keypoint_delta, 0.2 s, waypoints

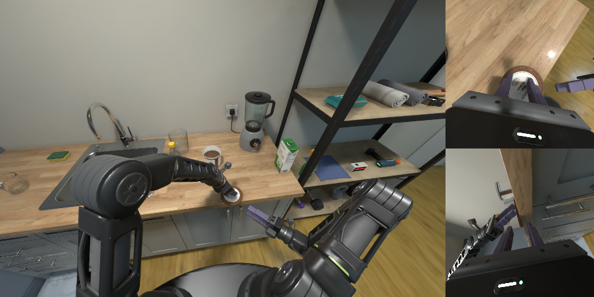R 131 693 337, -81 0 59, 0 100 0, 35. L 48 672 438, 42 87 27, 54 0 -84, 37. Camera 698, 0 66 75, 100 0 0

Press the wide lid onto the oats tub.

R500500500 L504504484501500493497501501
